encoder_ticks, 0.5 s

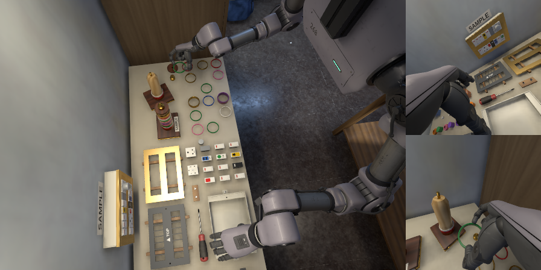R joints -22 19 108 -6 -47 80, 403 -384 169, 36 32 -88, 59 -80 -5, 31, tips 14 15 113, 24 78 114, 5 44 67, -12 41 60, -27 39 54. L joints -9 25 121 18 -73 13, 433 359 258, 0 0 -100, -100 0 0, 96, tips 15 12 123, 26 -105 124, 5 -106 125, -16 -106 122, -40 -102 103. Torso joints 720. Base. Camera 505 304 1062, -11 -34 -93, -95 30 0
1802,2261,3272,1982,1510,2954,31,14,15,113,24,78,114,5,44,67,-12,41,60,-27,39,54,1946,2334,3424,2253,1219,2198,96,15,12,123,26,-105,124,5,-106,125,-16,-106,122,-40,-102,103,720,0,0,2048

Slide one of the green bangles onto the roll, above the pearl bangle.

2001,2275,3264,2161,1376,2738,16,17,30,110,23,64,109,5,45,63,-12,42,58,-27,40,53,1946,2335,3423,2253,1218,2198,96,15,12,123,26,-105,124,5,-106,125,-16,-106,122,-40,-102,103,720,0,0,2048
